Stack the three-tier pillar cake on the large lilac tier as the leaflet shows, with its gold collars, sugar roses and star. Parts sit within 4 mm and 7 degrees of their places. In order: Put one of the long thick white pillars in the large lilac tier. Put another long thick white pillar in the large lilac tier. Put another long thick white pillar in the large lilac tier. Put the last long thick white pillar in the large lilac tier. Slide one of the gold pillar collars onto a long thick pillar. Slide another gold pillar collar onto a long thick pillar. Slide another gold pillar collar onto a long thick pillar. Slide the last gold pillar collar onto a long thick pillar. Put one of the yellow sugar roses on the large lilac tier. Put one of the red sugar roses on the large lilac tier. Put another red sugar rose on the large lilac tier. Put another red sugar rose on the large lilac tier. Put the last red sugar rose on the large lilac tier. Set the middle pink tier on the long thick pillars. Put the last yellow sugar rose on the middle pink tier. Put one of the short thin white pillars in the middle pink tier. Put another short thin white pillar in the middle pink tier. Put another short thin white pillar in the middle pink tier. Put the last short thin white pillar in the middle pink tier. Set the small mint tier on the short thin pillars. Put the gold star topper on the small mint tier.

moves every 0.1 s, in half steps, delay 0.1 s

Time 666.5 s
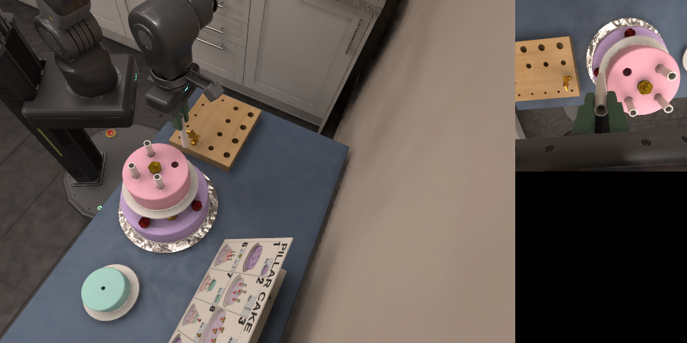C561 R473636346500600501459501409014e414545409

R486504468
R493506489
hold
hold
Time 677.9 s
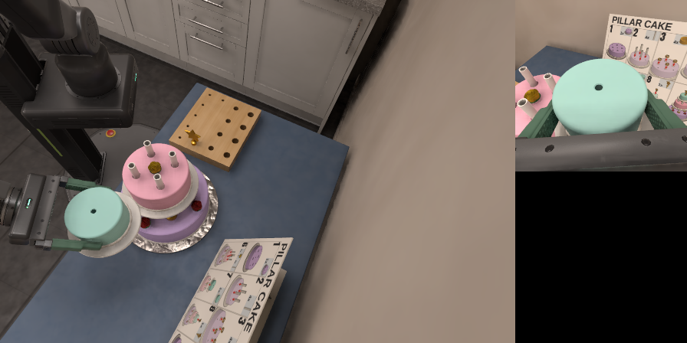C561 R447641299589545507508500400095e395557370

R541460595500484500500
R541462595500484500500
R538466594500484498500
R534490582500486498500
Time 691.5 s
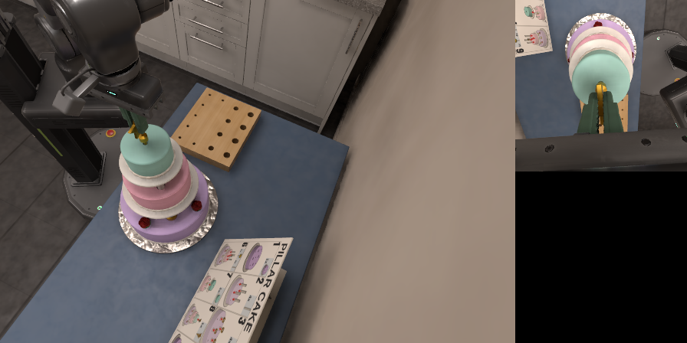C561 R459621332500600500407500538005e409544408

hold
R499502502
hold
hold
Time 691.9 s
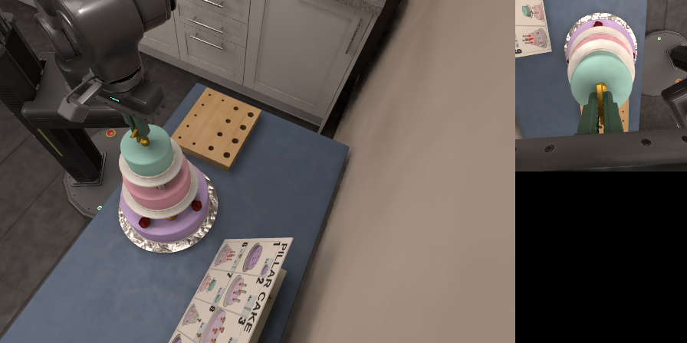C561 R459624332500600500407500538005e409544407

R499500504498500500517
hold
R500500502500500500500
hold
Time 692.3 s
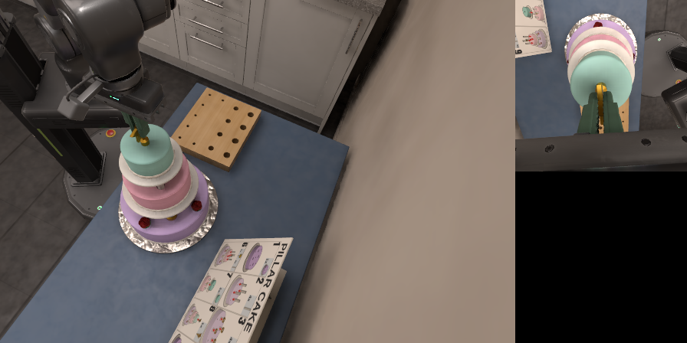C561 R459624333500600500407500538005e409544408

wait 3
R499498502
hold
hold
R499482502
R499464504
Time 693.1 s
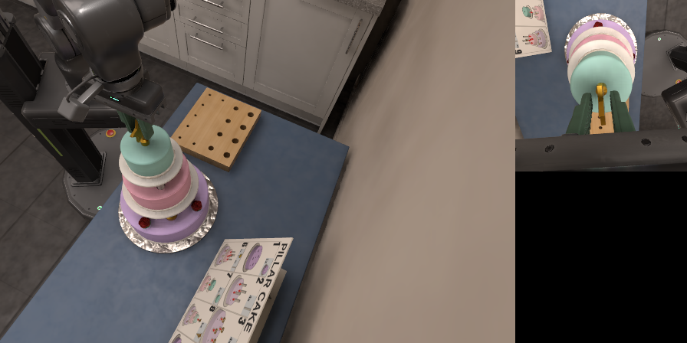C561 R459624332500600500407500538022e409544408

R497442505
R494428510500500500524
R474438529
R457460551500500500540
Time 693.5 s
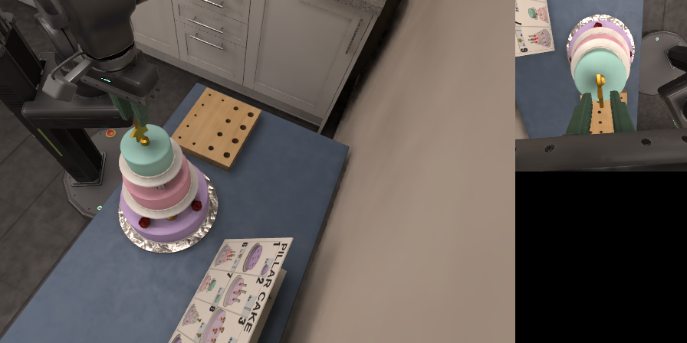C561 R458612333500600500407500538022e407543410

R445474562500500500540
R445484562500500500539
R456490549
R473492533
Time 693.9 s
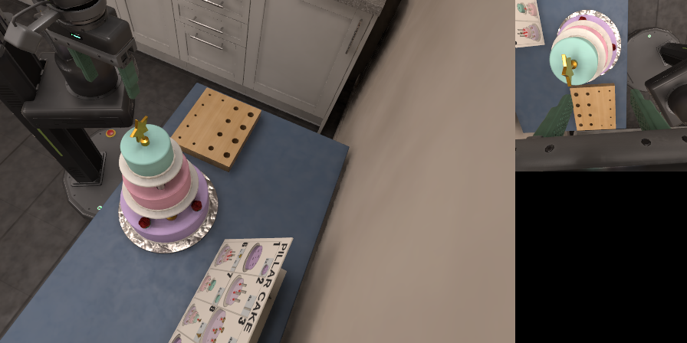C561 R448606345500600500407501538080e396541422

R487496515
hold
hold
R500498502
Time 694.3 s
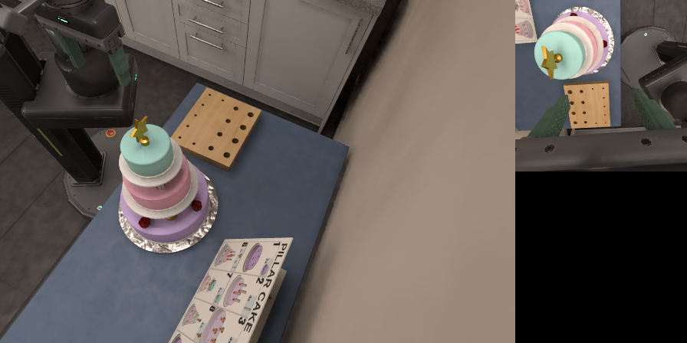C561 R444605349500600500407500538080e392541426

hold
hold
hold
hold
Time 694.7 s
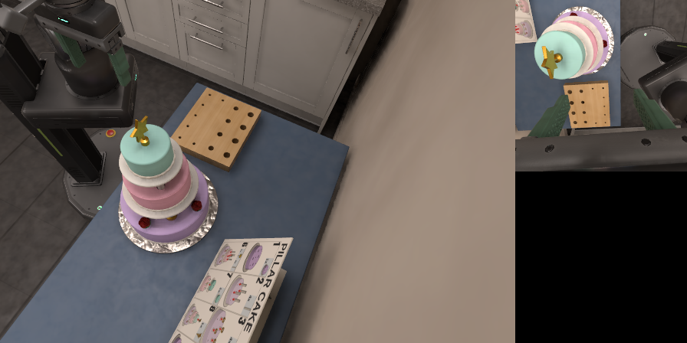C561 R444605349500600500407500538080e392541426

hold
hold
hold
hold
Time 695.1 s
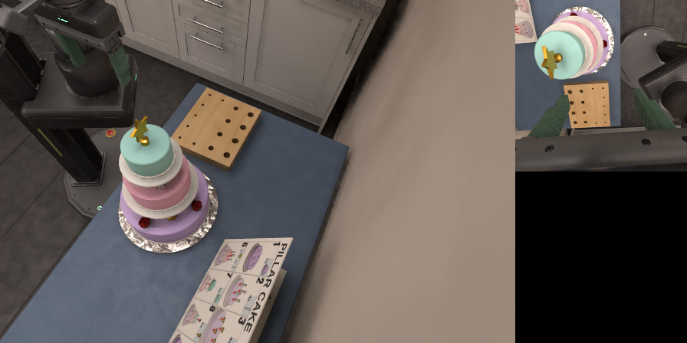C561 R444605349500600500407500538080e392541426

done
